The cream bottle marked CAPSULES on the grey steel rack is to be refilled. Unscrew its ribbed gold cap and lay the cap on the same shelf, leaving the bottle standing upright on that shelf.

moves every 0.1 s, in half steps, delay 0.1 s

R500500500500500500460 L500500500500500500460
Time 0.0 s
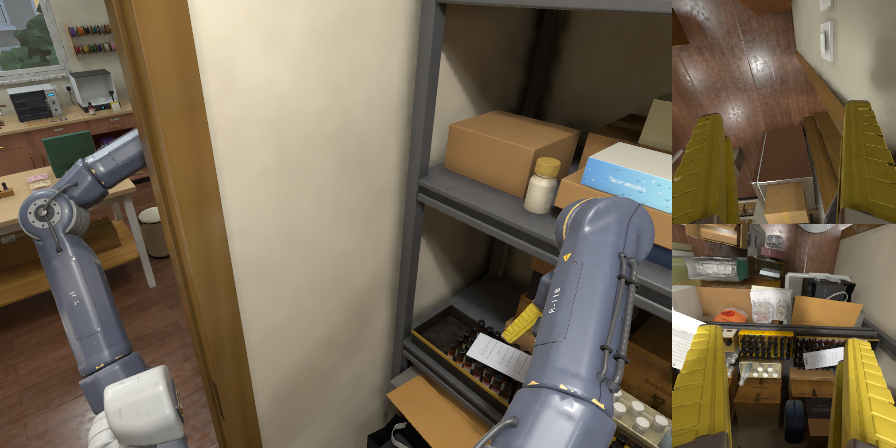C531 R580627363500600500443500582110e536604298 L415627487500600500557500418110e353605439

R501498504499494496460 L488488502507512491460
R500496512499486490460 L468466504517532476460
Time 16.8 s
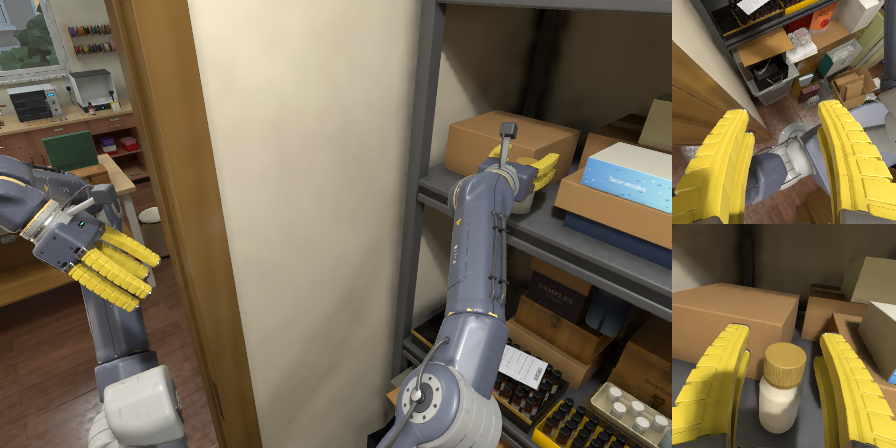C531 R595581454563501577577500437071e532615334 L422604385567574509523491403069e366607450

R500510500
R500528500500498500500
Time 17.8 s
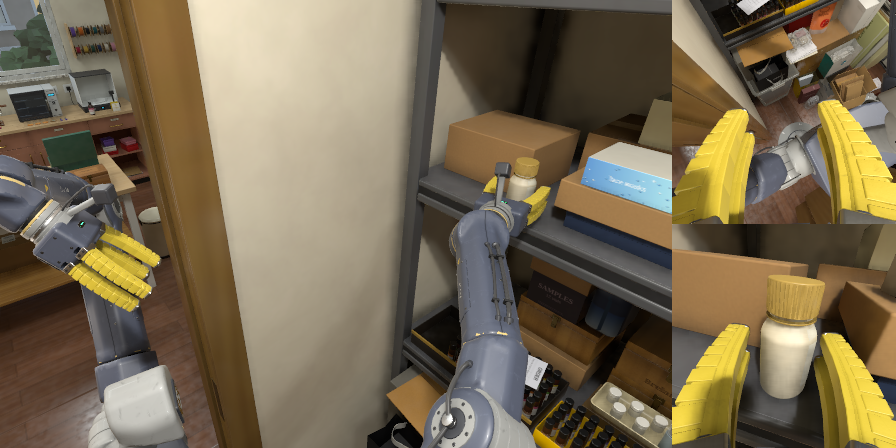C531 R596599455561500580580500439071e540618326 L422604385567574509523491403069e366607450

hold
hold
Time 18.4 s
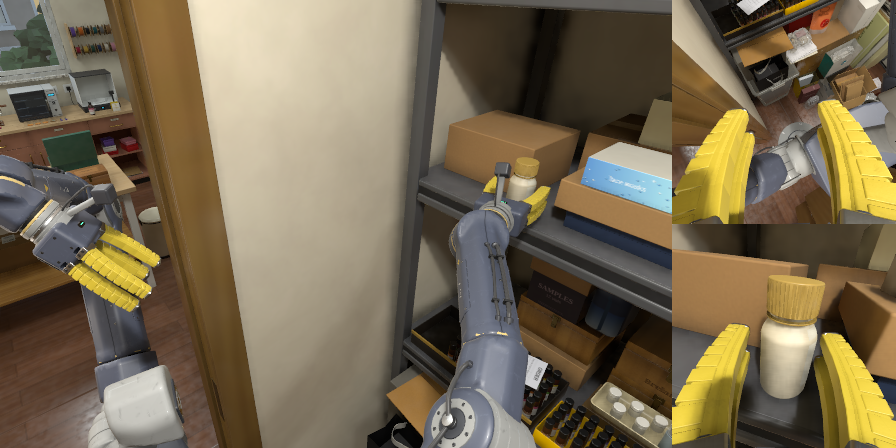C531 R596599455561500580580500439065e540618326 L422604385567574509523491403069e366607450

R500500500500500500460
R500500500500500500460
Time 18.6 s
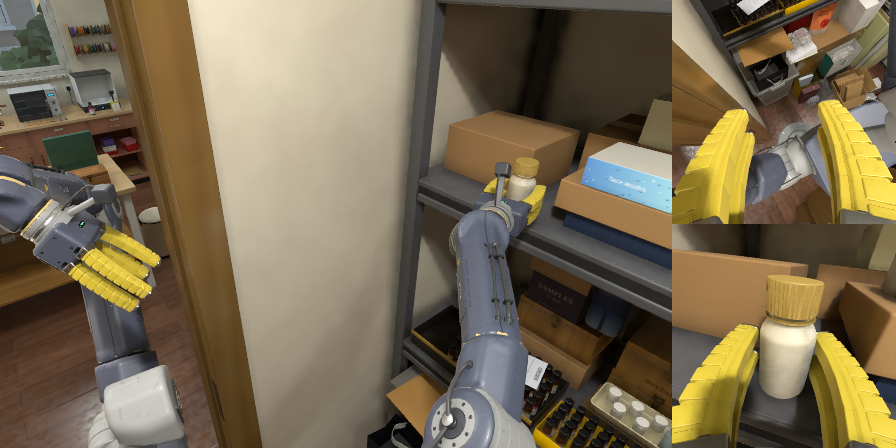C531 R596599455561500580580500439049e540618326 L422604385567574509523491403069e366607450

R500500500500500500490
R500500500500500500490
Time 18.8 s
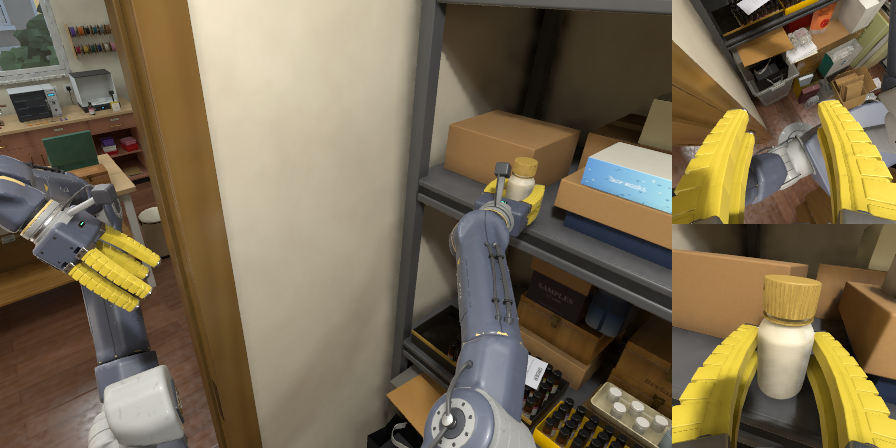C531 R596599455561500580580500439048e540618326 L422604385567574509523491403069e366607450

R500496500500500500490
R500488500
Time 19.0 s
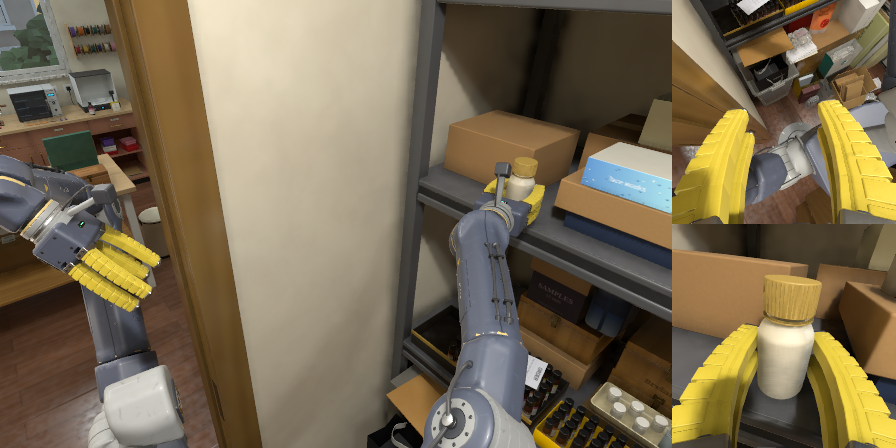C531 R596599455561500580580500439048e540618326 L422604385567574509523491403069e366607450

R500482498
R498480498
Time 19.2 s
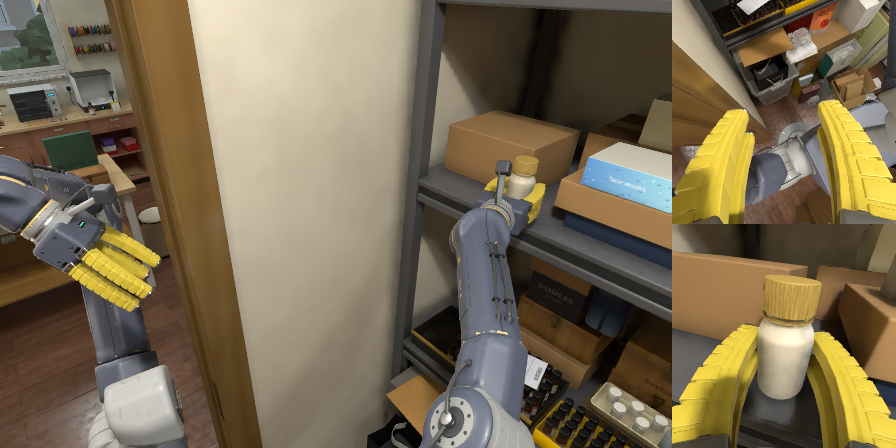C531 R596598455561500580580500439048e539617326 L422604385567574509523491403069e366607450

R498486500
hold
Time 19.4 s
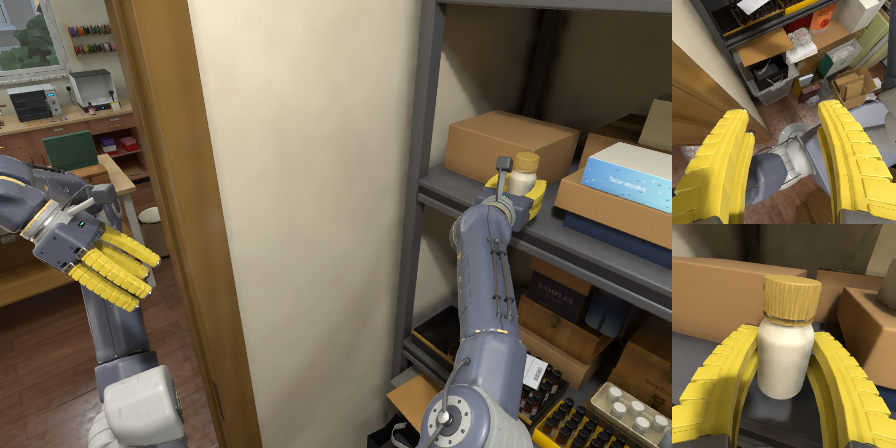C531 R596596455561500580580500439048e539617327 L422604385567574509523491403069e366607450

hold
hold
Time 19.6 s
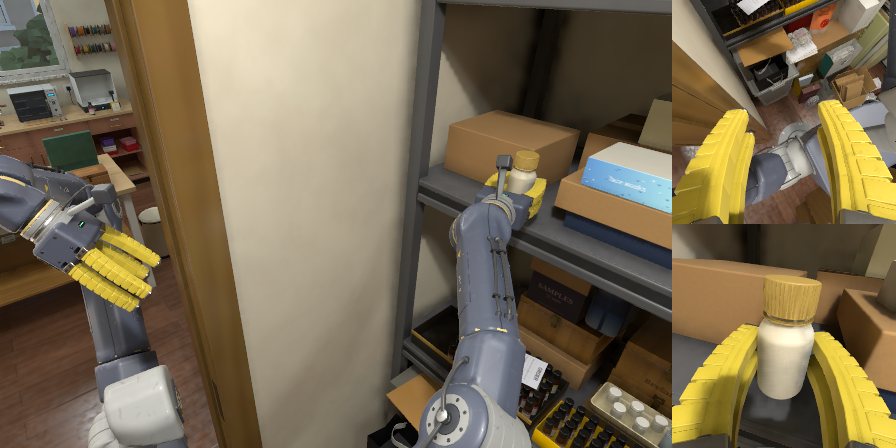C531 R596595455561500580580500439048e538617327 L422604385567574509523491403069e366607450

R485498482500494500500
R468496458500488500500
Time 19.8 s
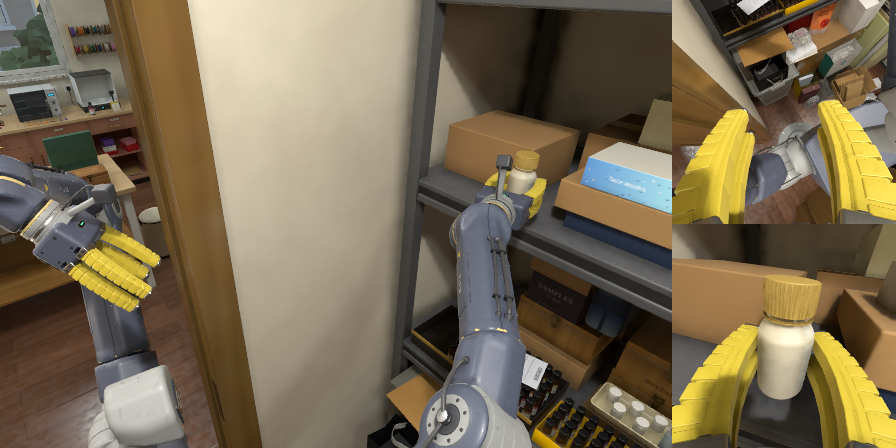C531 R594596454559500580580500441048e539616325 L422604385567574509523491403069e366607450

R443490423500480500500e523470388
R418492400498472500500e524470360
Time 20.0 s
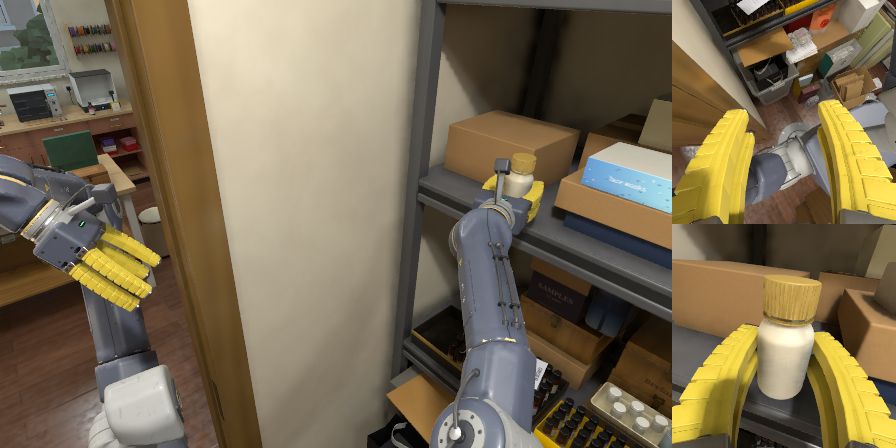C531 R589595447555499584584500445048e542614314 L422604385567574509523491403069e366607450

R397496397492466499500e517474354
R386502404488462500500e505478368
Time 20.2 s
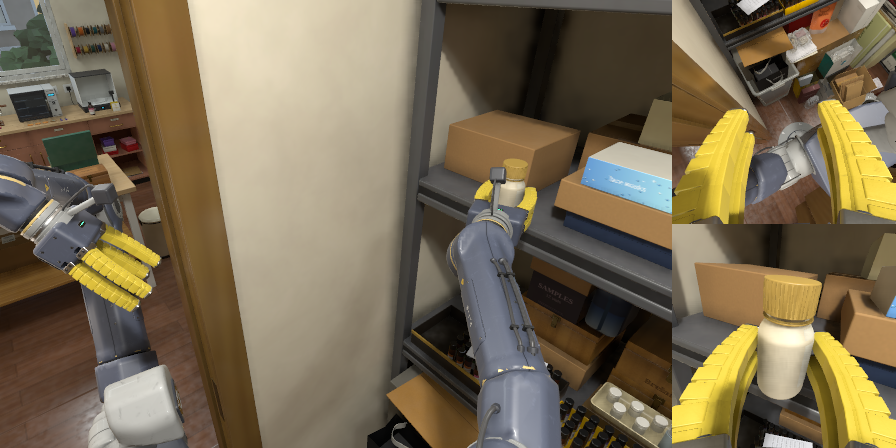C531 R579594436545501589589499455048e544611299 L422604385567574509523491403069e366607450

R376506418486458498500e491476386
R369510427483458496500e489484403
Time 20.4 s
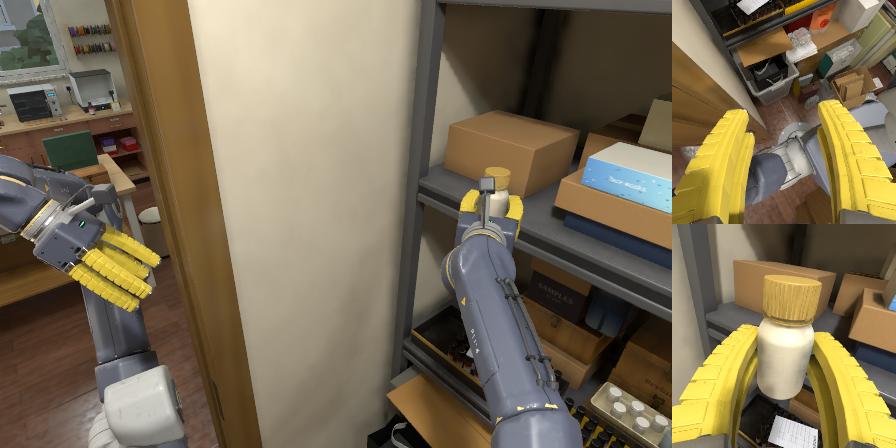C531 R566595427532505595595496468048e543609287 L422604385567574509523491403069e366607450

R366512431481458494500
R364514433479456493500
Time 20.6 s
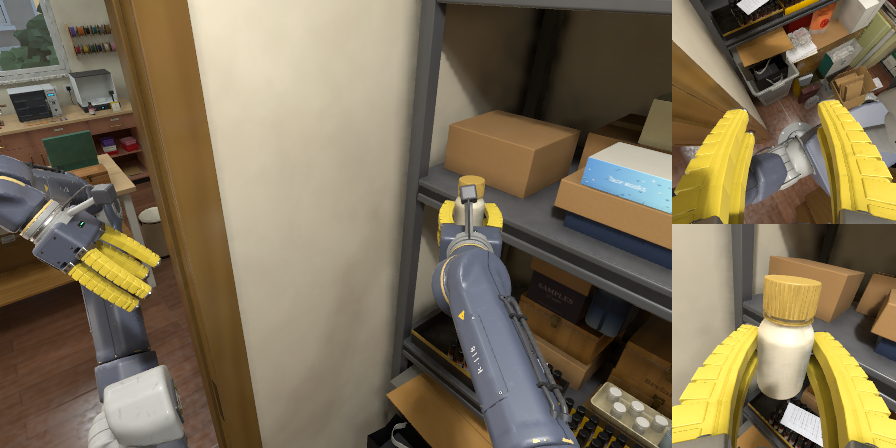C531 R552596420519510598598493482048e542608278 L421604385567574509523491403069e366607450

R364516435481454490500
R364516433483454490500
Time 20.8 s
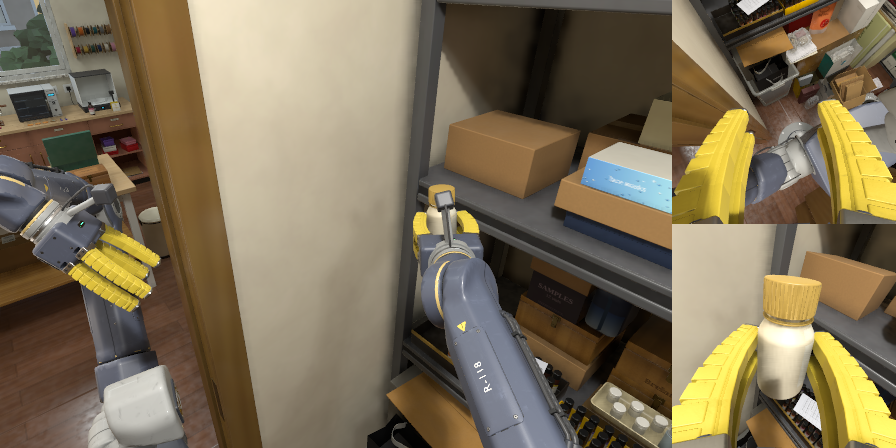C531 R538597414504516599599489498048e545611273 L422604385567574509523491403069e366607450

R364514433482454488500
R364512433482454488500
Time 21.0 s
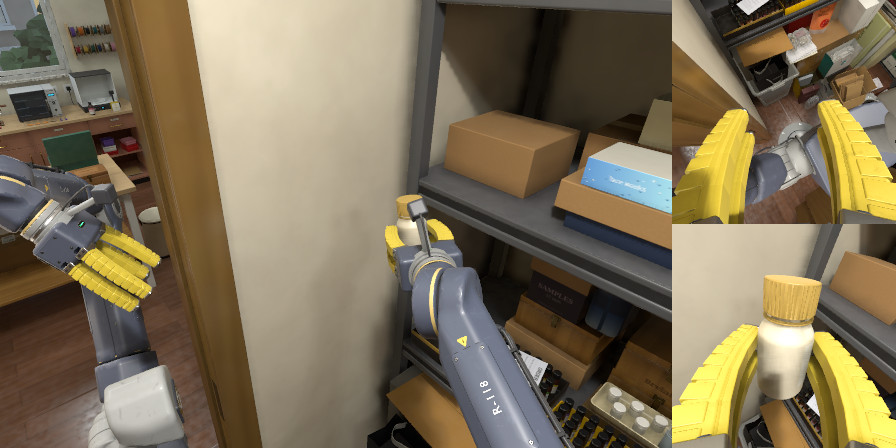C531 R524599407490522597598485514048e548615270 L422604385567574509523491403069e366607450

R364514433484454488500
R364516435486454486500e511512509
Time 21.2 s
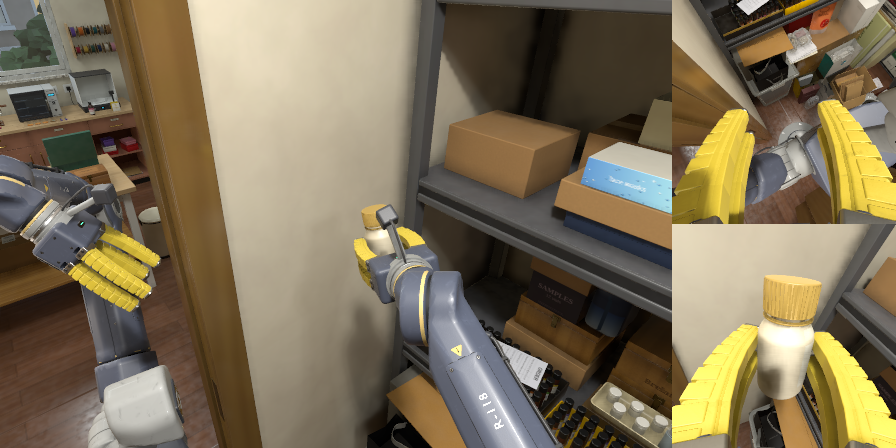C531 R510600400476528593594482530048e550617270 L422604385567574509523491403069e366607450

R362516436486452484500e506504517
R363518438488452483500
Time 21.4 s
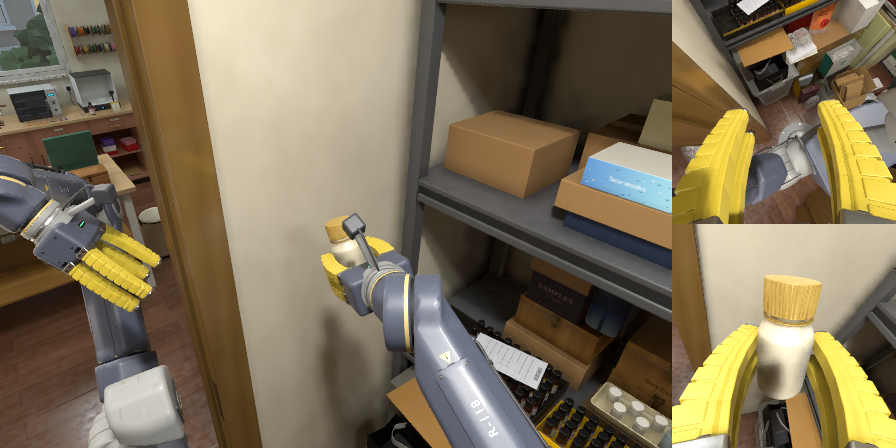C531 R499601395467533588589479541048e550618270 L422604385567574509523491403069e366607450

R362524446488450483500
R361530454489448481500
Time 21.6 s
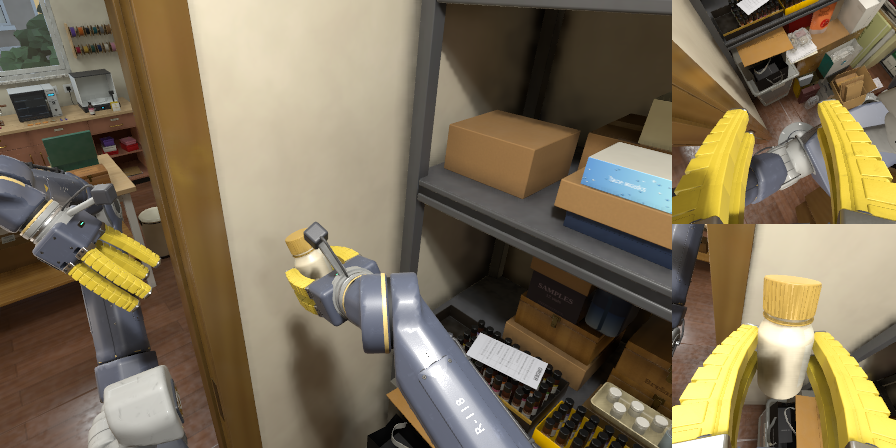C531 R481604388452540578576475559048e550617275 L422604385567574509523491403069e366607450

R360540466491448481500
R360550478493446481500e489490598
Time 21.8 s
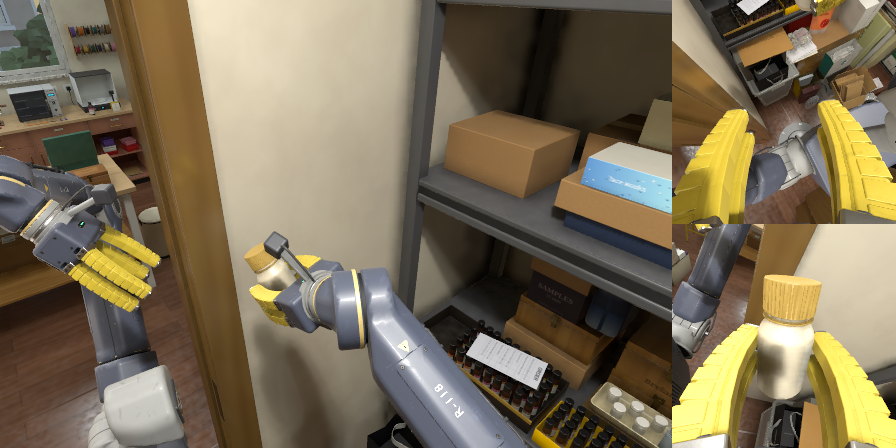C531 R471607385445545570566473570048e550617279 L422604385567574509523491403069e366607450

R366562496493446481500
R373564513495448480500
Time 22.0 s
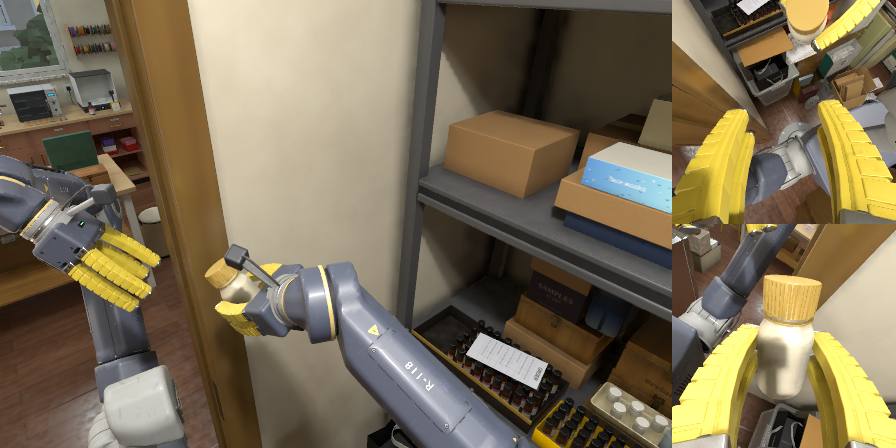C531 R456612383436551558550470581048e549616288 L422604385567574509523491403069e366607450

R384544520496458484500
R399512517499470490500
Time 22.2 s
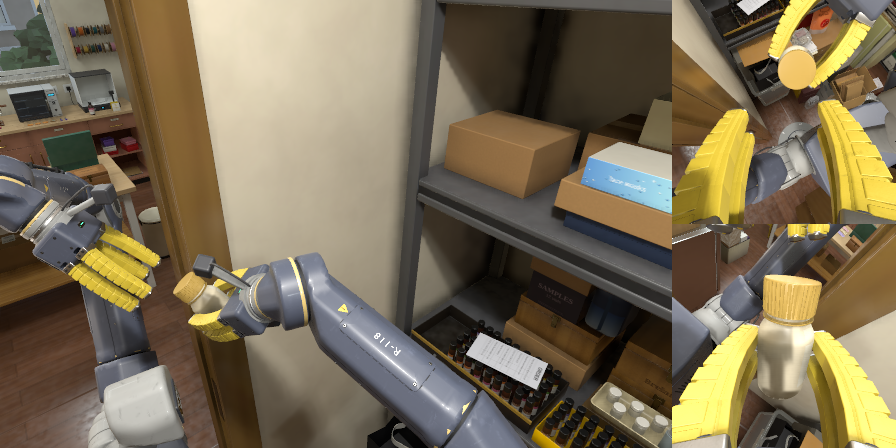C531 R441620386430558543529469590048e544614309 L422604385567574509523491403069e366607450

R428486508499486496500
R458474500
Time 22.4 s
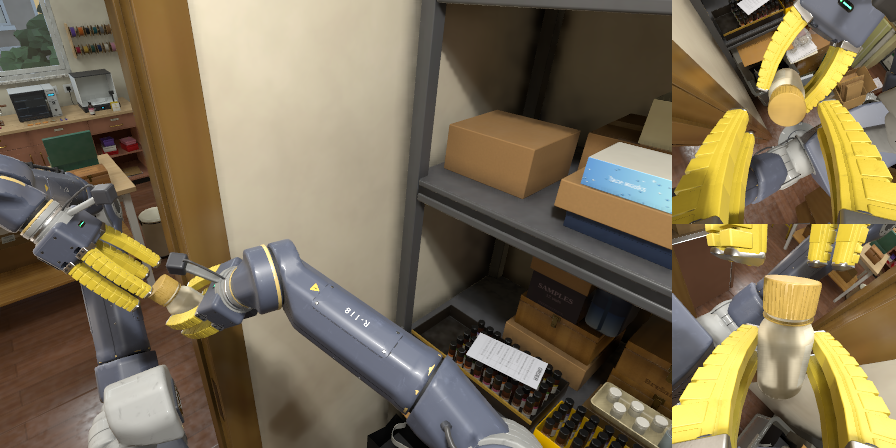C531 R432619387429559538523469592048e539612315 L421604385567574509523491403069e366607450

R481480496
R496492499500500500500
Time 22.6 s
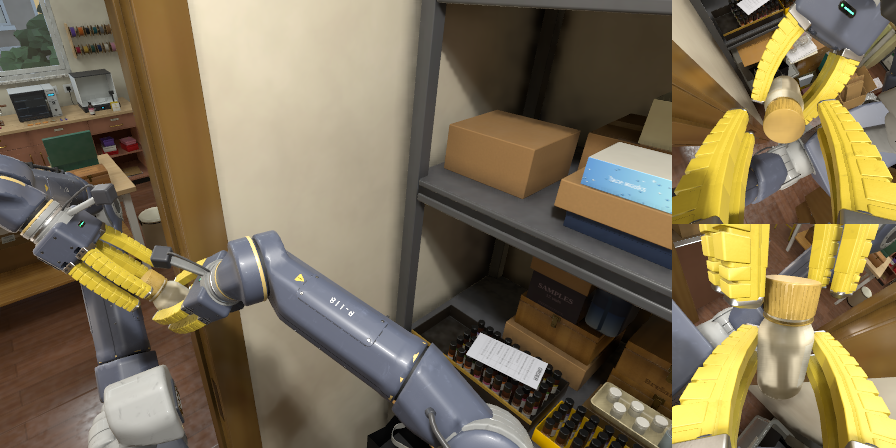C531 R430616387429559538523468592048e538610316 L422604385567574509523491403069e366607450

hold
hold
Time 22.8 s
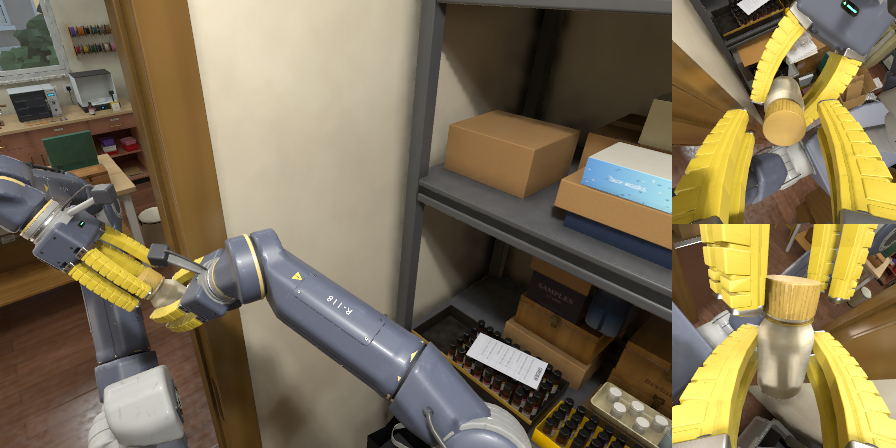C531 R430616387429559538523468592048e537610316 L422604385567574509523491403069e366607450

L500500500500500500460
L500500500500500500460
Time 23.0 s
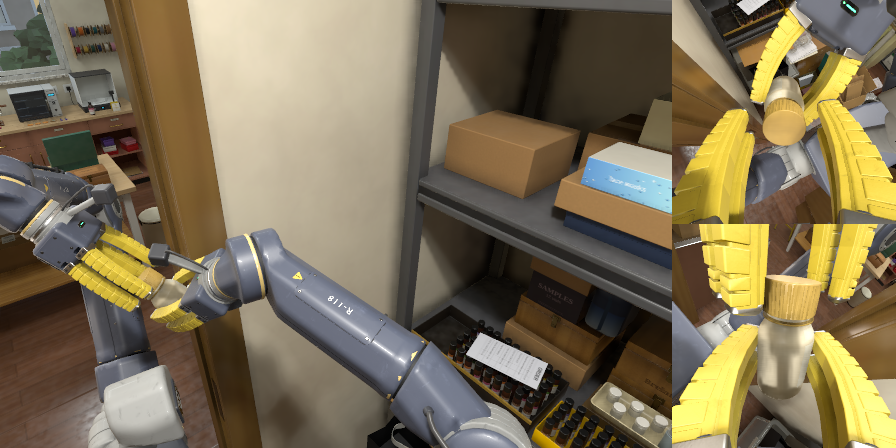C531 R430616387429559538523468592048e537610316 L422604385567574509523491403069e366607450

L500500500500500500460
hold
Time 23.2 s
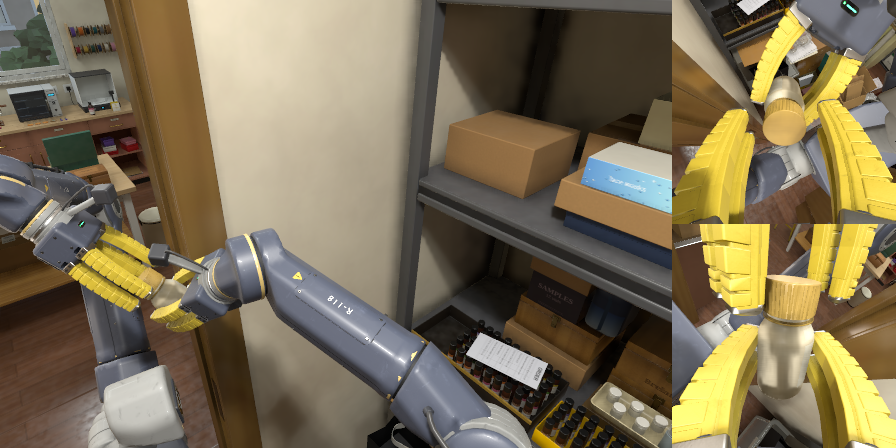C531 R430616387429559538523469592048e537610316 L422604385567574509523491403065e366607450

L500500500500500500460
L500500500500500500460
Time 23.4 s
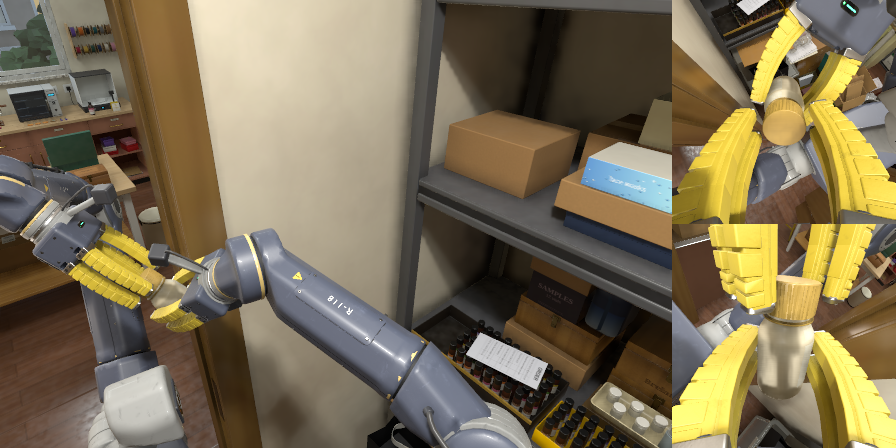C531 R430616387429559538523469592048e537610316 L421604385567574509523491403041e366607450

L500500500500500500460
hold
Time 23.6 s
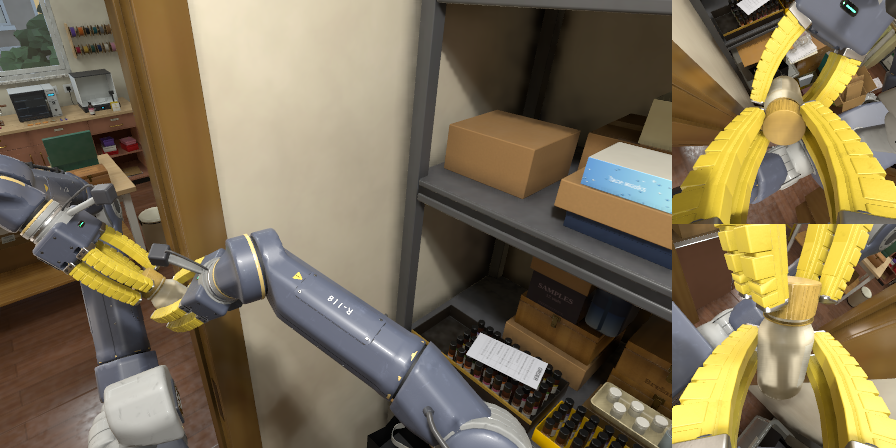C531 R430616387429559538523469592048e537610316 L421604385567574509523491403034e366607450

hold
hold
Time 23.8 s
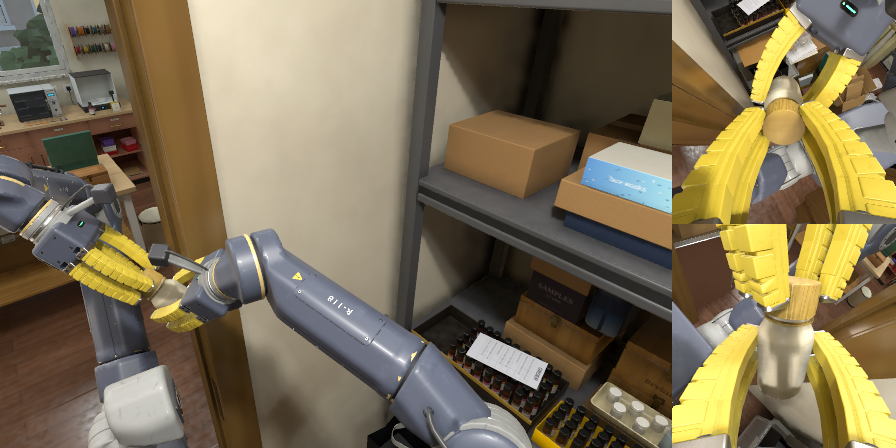C531 R430616387429559538523469592048e537610316 L421604385567574509523491403033e366607450

L500500500498498500500
L500502500490488499500
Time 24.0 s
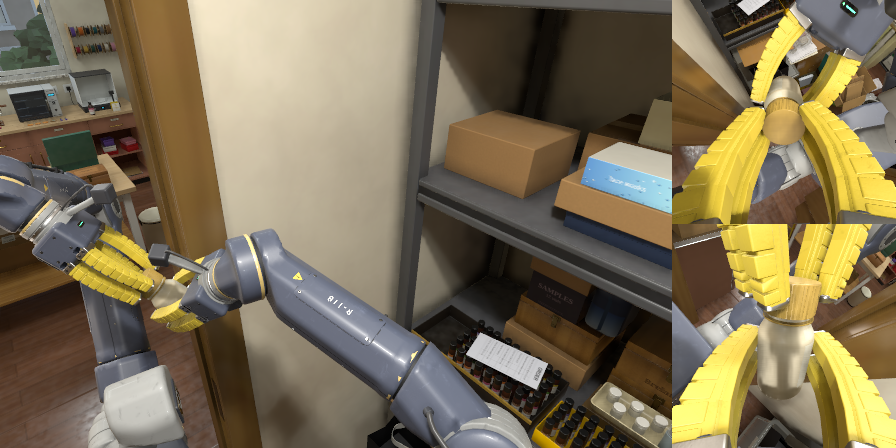C531 R430616387429559538523469592048e537610316 L421604385567574509523491403032e366607450

L500502500477476497500
R498498500502500500500 L502500500457454494500e500502502
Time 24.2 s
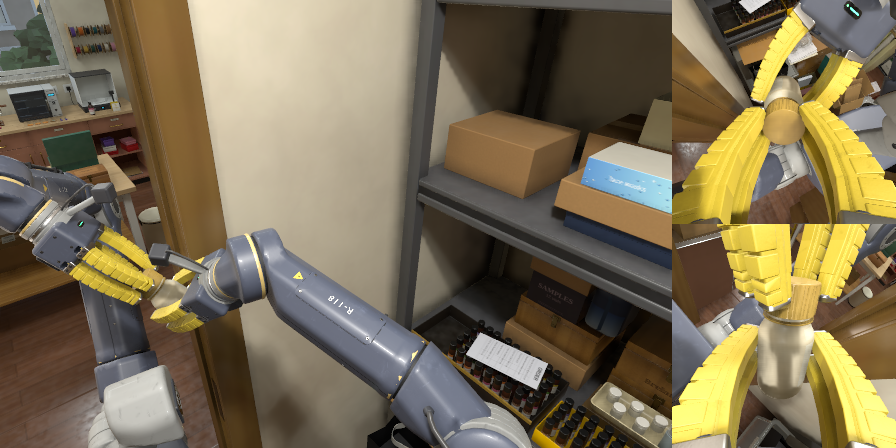C531 R430616387429560537522470593048e537610316 L421604385567574509531484406032e365607450

R498498502 L502500502438432492500e500500502
L502500500428422489500e498500500
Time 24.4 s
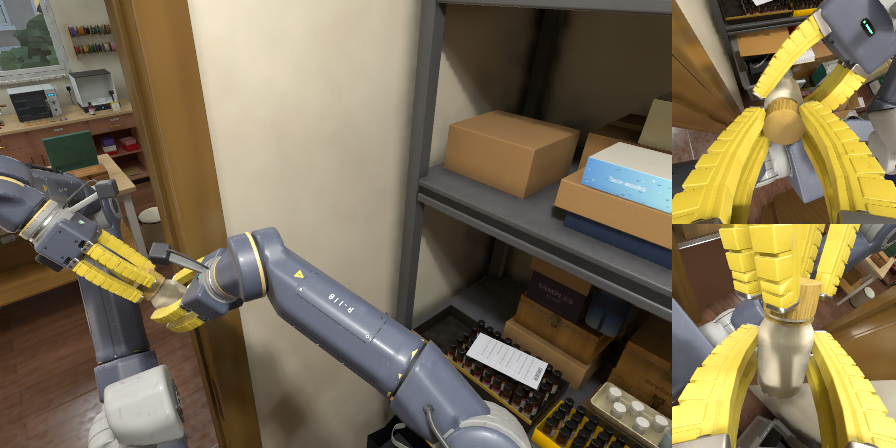C531 R430616387429560537522469593048e537610317 L421604385566574509550465421032e365607450

L502500500426418488500e496502501
L500500500426418488500e494502499
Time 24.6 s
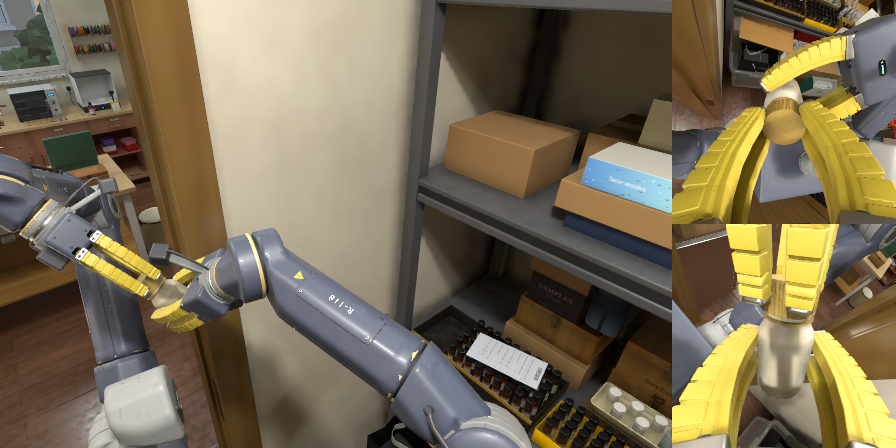C531 R430616387429560538523468592048e537610316 L421604385567574509568445451032e365607449

L500500500426418490500e494502499
L500500502426418490500e494502499
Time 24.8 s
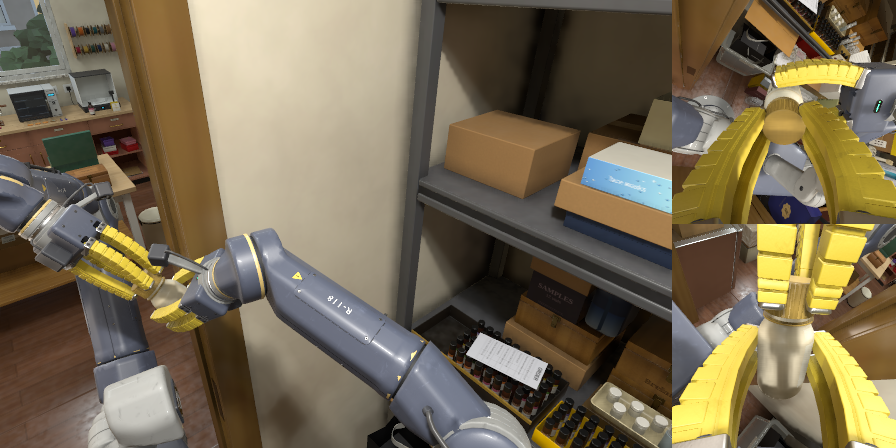C531 R430616387429560538523468592048e537610316 L421604385566574509575434489032e364607449

L500502500426418488500e494502499
L500502500426418488500e492502499
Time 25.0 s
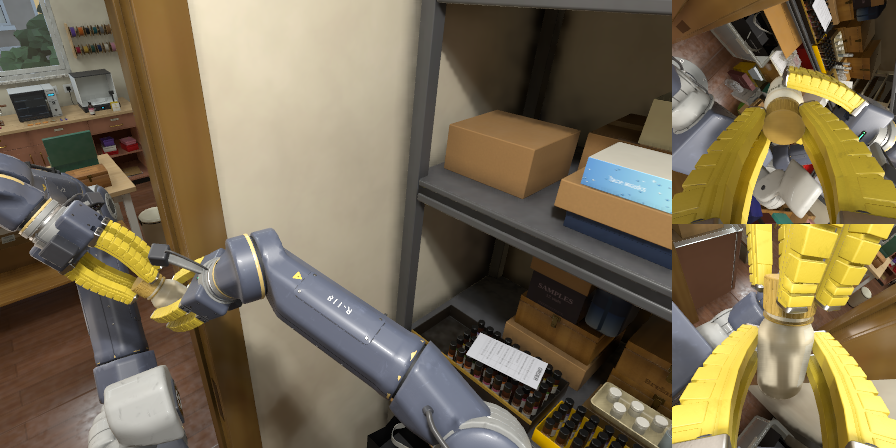C531 R430616387429560538523468592048e537610316 L421604385567574509569434529032e363607449

L500500500426418490500e492502497
L500500500426418490500e492502497
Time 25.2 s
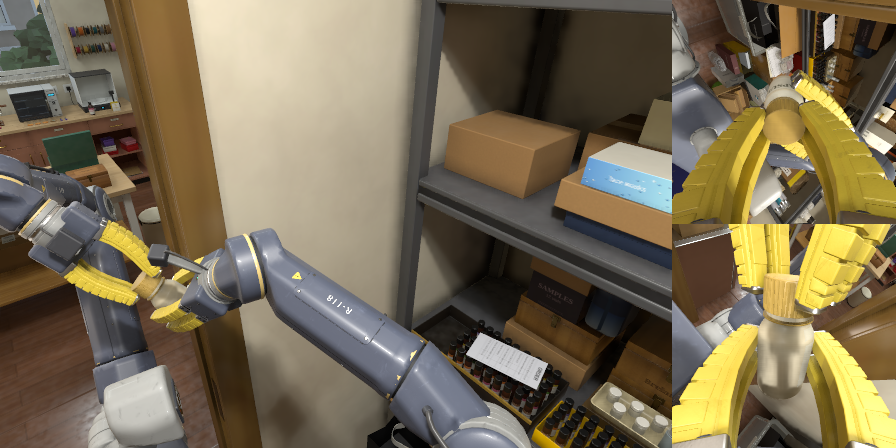C531 R430616387429560538522468592048e537610316 L421604385566574509553445564032e362608449

L500502500428418489500e492502497
L500502500428418487500e492502497
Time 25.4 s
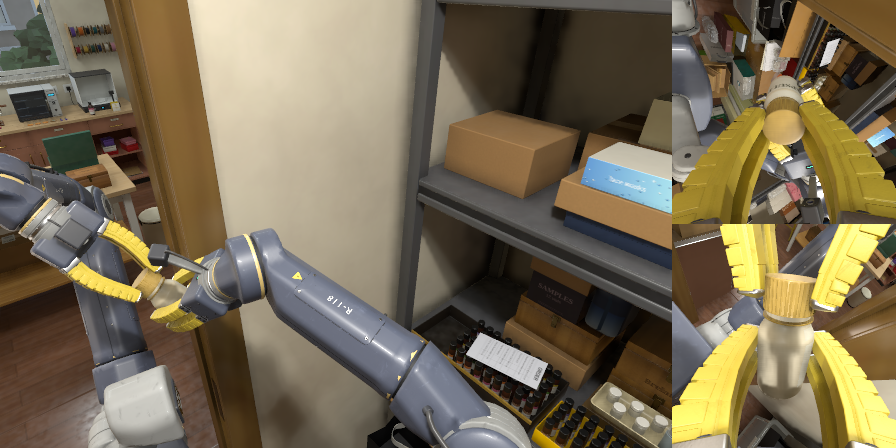C531 R430616387429560538522468592048e537610316 L421604385566574509528464589032e361608448

L500500500426418488500e492502497
L500500500426418490500e489502495
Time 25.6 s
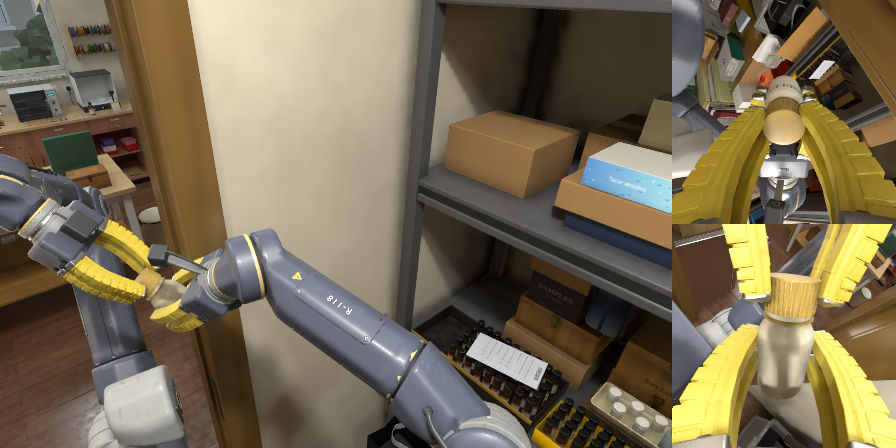C531 R430616387429560538522468592048e537610316 L421603385567574509499489599032e360608448

L500502500426418490500e489500495
L500502500426418490500e489500495
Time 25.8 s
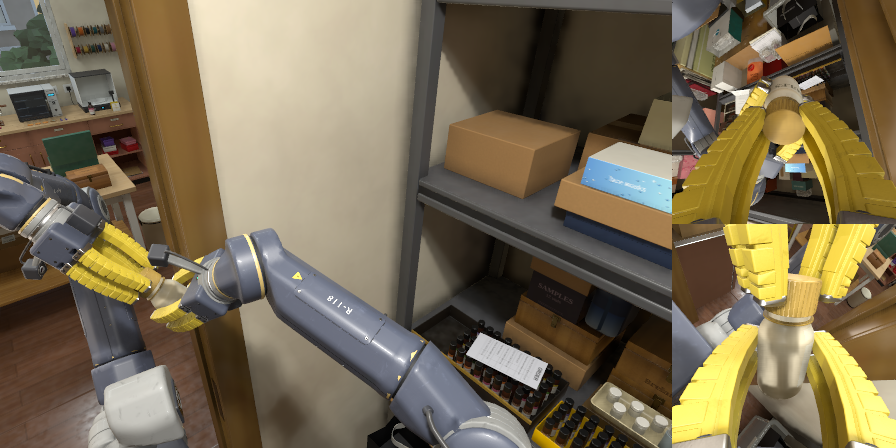C531 R430616387429559538522468592048e537610316 L421603385567574509477510597032e360608448

L500502500426418490500e489500493
L500500500426418490500e489500493
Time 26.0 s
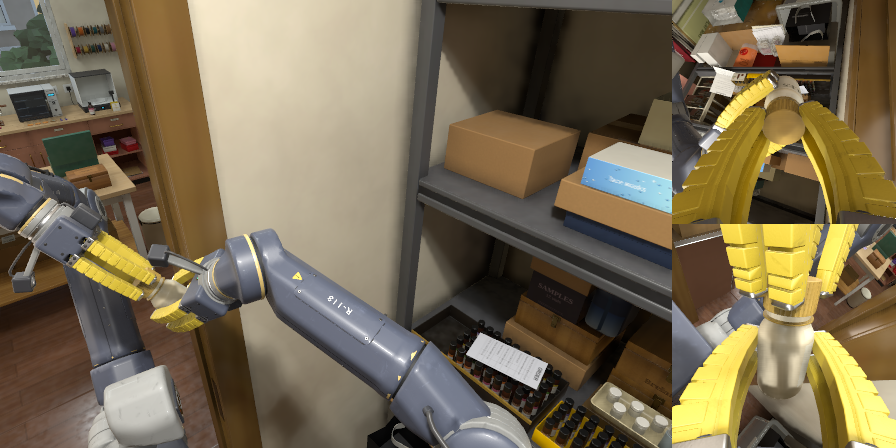C531 R430616387429559538522468592048e537610316 L421603385567574508446541573032e358608447

L500502500426418490500e489500493
L500502500426418490500e489500493
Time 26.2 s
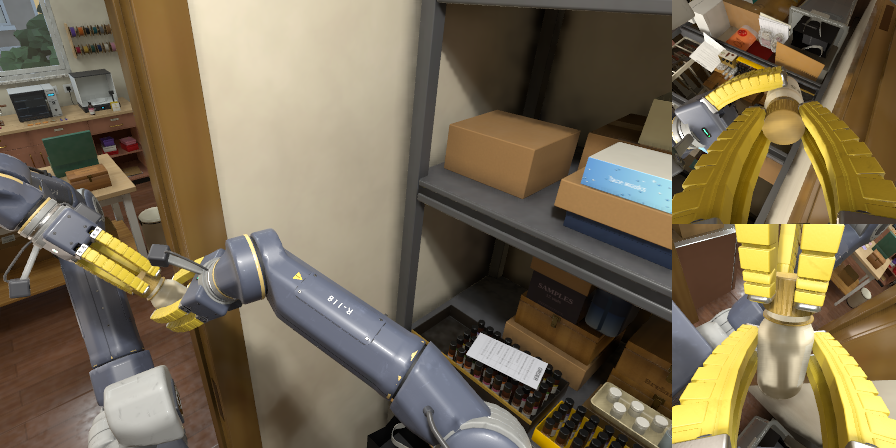C531 R430616387429559538522468592048e537610316 L421603385567574508430559541032e357609447

L500502498426418492500e489500491
L500500498426418492500e489500491
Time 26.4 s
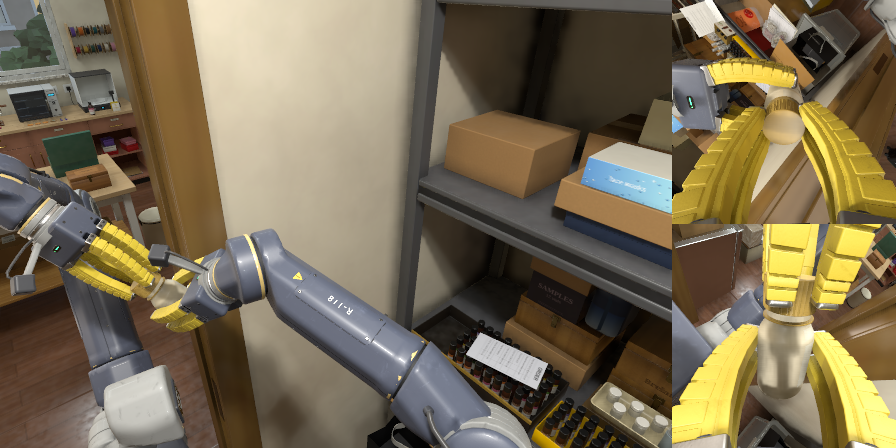C531 R430616387429559538522468592048e537610316 L421603385567574509426566512032e356609446

L502502500426418490500e489500491
L500502500426418490500e487502494
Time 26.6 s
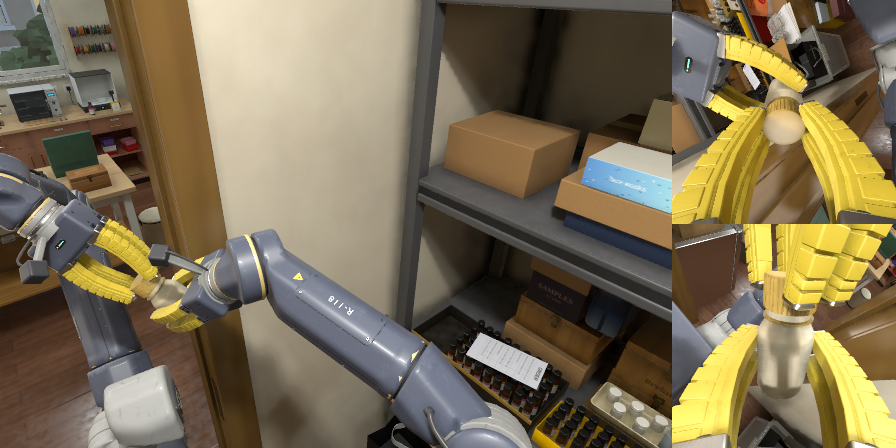C531 R430616387429559538522468592048e537610316 L421603385567574509431566472032e355609445

L500502500428420489500e487502492
L502500500436428490500e489500493
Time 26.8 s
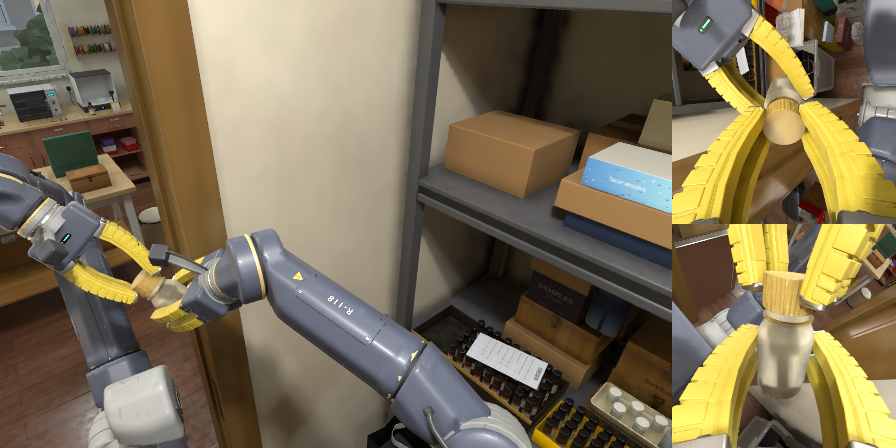C531 R430616387429559538523468592048e537610316 L421603385567574509452552430032e352609444

L502502500447442493500e491500495
L502502500467466496500
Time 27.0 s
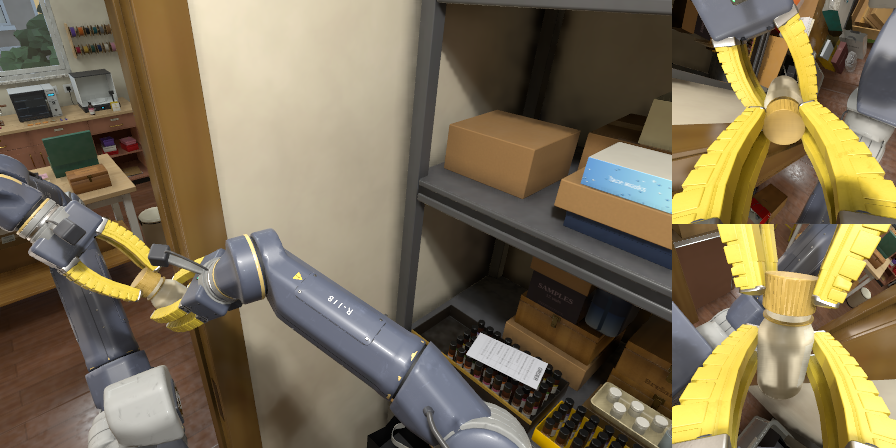C531 R430616387429559538523468592048e537610316 L421603385567574509471537412032e351609444

hold
hold
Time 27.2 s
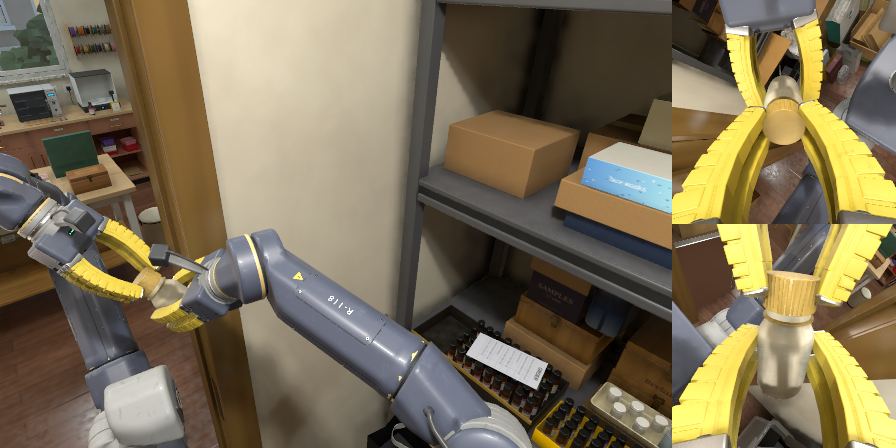C531 R430616387429559538523468592048e537610316 L421603385567574509476532408032e351609443

hold
L500500500500500500530
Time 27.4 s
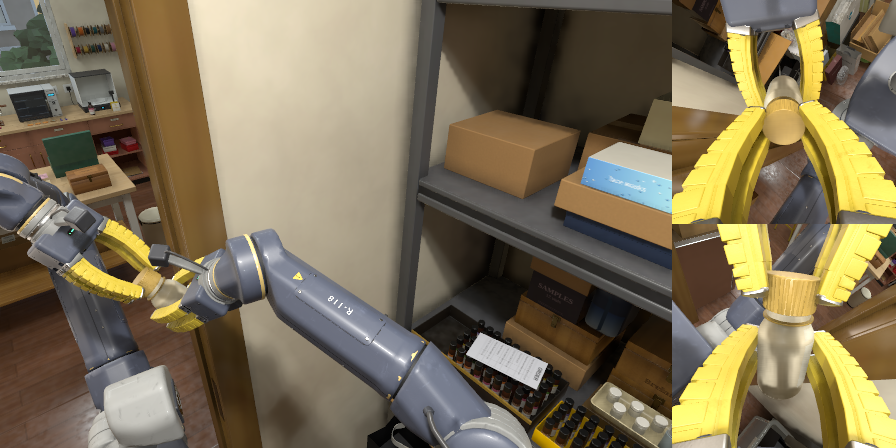C531 R430616387429559538523468592048e537610316 L421603385567574509476532408032e351609443

hold
hold
